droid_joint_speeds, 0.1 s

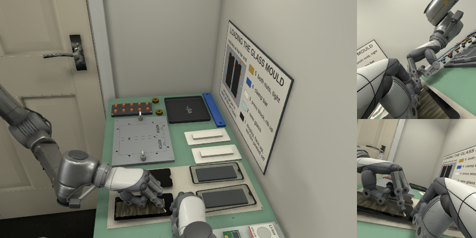R joints 42 32 -34 68 120 -65 -62, 649 -73 8, -20 61 -77, 27 79 56, 0, tips 22 47 87, 18 52 135, 7 47 80, -11 44 72. L joints 17 12 -55 96 -43 -49 67, 603 -52 5, 58 -17 -79, -76 22 -61, 0, tips 22 -48 87, 16 -65 138, 7 -47 80, -11 -44 71. Torso joints 722. Base. Camera 580 -498 611, 14 80 -58, 99 -15 2

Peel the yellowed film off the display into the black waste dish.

[0.01, -0.01, 0.00, -0.02, 0.00, -0.01, -0.01, 1.00, 0.000, 0.000, 0.000, 0.000, 0.000, 0.000, 0.000, 0.000, 0.000, 0.000, 0.000, 0.000, 0.00, 0.00, 0.00, -0.01, 0.00, 0.00, 0.00, 1.00, 0.000, 0.000, 0.000, 0.002, 0.015, -0.011, 0.000, 0.000, 0.000, 0.000, 0.000, 0.000, 0.000, 0.000, 0.000, 0.00]
